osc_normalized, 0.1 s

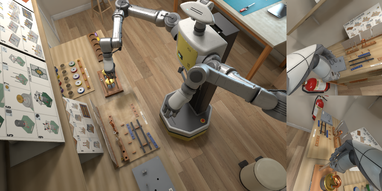R 598 -159 1033, -1 -2 -100, 43 90 -2, 0, tips 17 42 134, 27 60 135, 6 56 134, -11 45 63. L 425 361 1255, 0 0 -100, -96 -26 0, 35, tips 14 -25 134, 26 -77 136, 7 -77 135, -11 -43 71. Base. Camera 657 691 2061, -15 -50 -85, -91 41 -8

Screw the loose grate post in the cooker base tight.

[0.001, 0.003, -0.001, 0.004, 0.000, -0.316, 1.00, 0.000, 0.000, 0.000, 0.000, 0.000, 0.000, 0.000, 0.000, 0.000, 0.000, 0.003, -0.006, 0.000, 0.000, 0.000, 0.000, 0.000, 0.000, 0.32, 0.000, 0.000, 0.000, 0.000, 0.000, 0.000, 0.000, 0.000, 0.000, 0.000, 0.000, 0.000, 0.000, 0.000, 0.000]
